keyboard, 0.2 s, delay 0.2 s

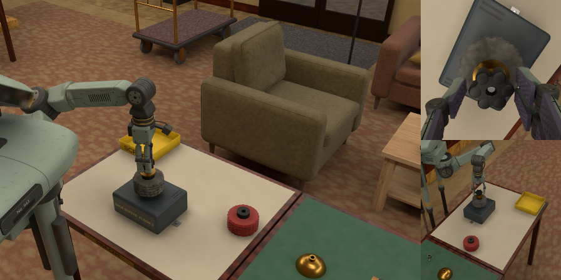R -195 839 1144, 0 100 0, -13 0 -99, 57. Base. Camera 1047, 0 55 83, 100 -1 0

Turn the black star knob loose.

> e23
